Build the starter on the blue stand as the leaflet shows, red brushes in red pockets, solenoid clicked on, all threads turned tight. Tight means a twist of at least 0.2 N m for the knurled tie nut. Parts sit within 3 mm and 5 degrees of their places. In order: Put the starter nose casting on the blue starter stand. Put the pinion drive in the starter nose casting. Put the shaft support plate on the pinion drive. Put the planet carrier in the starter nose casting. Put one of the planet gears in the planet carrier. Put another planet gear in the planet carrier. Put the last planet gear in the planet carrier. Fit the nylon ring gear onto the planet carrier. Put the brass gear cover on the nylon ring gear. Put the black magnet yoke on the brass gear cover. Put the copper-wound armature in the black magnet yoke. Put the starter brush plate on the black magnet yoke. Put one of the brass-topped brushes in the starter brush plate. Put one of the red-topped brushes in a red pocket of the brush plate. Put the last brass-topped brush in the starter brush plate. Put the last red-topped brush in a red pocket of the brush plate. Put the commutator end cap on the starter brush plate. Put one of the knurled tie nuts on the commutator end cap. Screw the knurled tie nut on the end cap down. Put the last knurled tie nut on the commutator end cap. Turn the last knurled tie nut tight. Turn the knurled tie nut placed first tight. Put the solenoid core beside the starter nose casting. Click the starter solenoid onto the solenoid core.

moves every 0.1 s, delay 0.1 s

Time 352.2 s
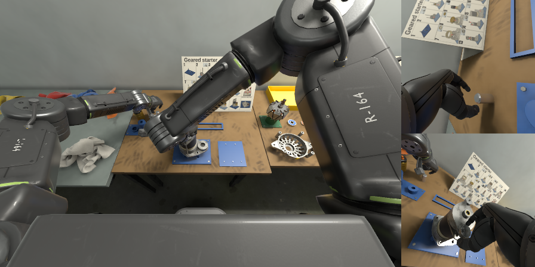C556 R483602314500600500532500595019t513517604i512560605m506536558r492534551l482534546e537517305 L435637385471593524438500422021t513484604i513437606m505463563r492466556l482467550e402559300 E500556

R501499499500452500500t500501500l500500501
R501499498500443500500r500500502l500500501e551504505
R501499498500441500500r500500502l500500501e563522508
R501499498500440501500
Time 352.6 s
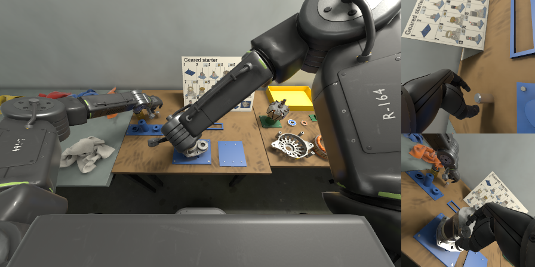C556 R483602315501600500485500599019t512517604i513561605m505536562r492534553l482533549e547516305 L435637385471593524437500422021t513484604i513437606m505463563r492466556l482467550e403559300 E500556

R501500499500440501500r500500502l501500501
R502500499500439501500
R501499498500443501500e509473487
R500499497499451502500e473449480
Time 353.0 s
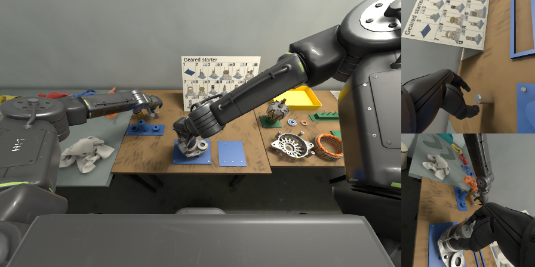C556 R482602314502600500423501563018t512518604i513561605m505536562r492534555l482533550e565519305 L435637385471593524437500422021t513484604i513437606m505463563r492466556l482467550e402559299 E500556

R498498500500458502500e431432468
R498496503501462502500e428446470
R501496501500460501500e450475483
R504498498499456499500e476501499
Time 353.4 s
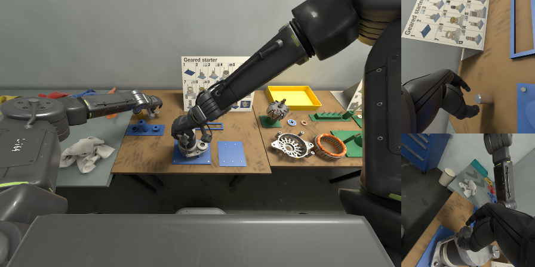C556 R481602314499600501401499512019t513517605i513561605m505536562r492534555l482533550e550501297 L435637385471593524438500422021t513484604i513437606m505463563r492466556l482467550e402559300 E500556

R505500498499451498500e491516511
R504501500500447499500e498527519
R503501500500457499500e501527518
R502501500500476499500
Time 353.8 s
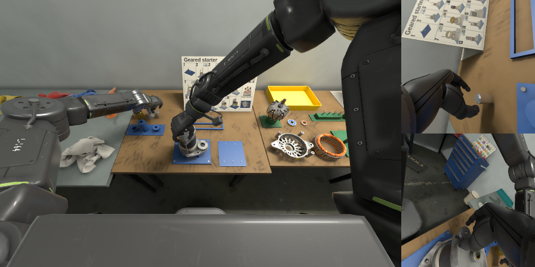C556 R482601314499600500411499455019t513517605i513561605m505536562r492534555l482533550e544504299 L435637385471593524438500422021t513484604i513437606m505463563r492466556l482467550e402559300 E500556

R502500499
hold
hold
Rt500501500i500499500
